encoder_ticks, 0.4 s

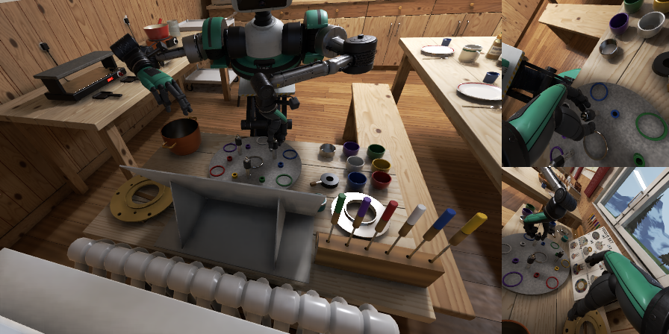R joints 79 76 -42 107 113 -65 -28, 545 -250 944, 14 21 -97, 55 79 25, 96, tips 15 -12 123, 23 106 124, 6 106 125, -10 40 67, -21 39 60. L joints 111 22 -96 90 104 -101 -145, 504 48 783, 26 -17 -95, 80 -52 31, 29, tips 15 -24 124, 23 -69 125, 7 -69 125, -10 -40 65, -22 -40 58. Torso joints 116. Base. Camera 1156 61 1261, -73 -12 -67, -9 99 -7
2946,2911,1569,3262,3332,1313,1725,96,15,-12,123,23,106,124,6,106,125,-10,40,67,-21,39,60,3309,2303,957,3076,3228,899,398,29,15,-24,124,23,-69,125,7,-69,125,-10,-40,65,-22,-40,58,116,0,0,2048

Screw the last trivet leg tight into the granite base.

2948,2911,1570,3262,3333,1311,1727,96,15,-12,123,23,106,124,6,106,125,-10,40,66,-21,39,60,3302,2337,967,3061,3306,1013,853,29,16,-24,124,23,-69,125,7,-68,125,-10,-41,65,-21,-39,60,115,0,0,2048
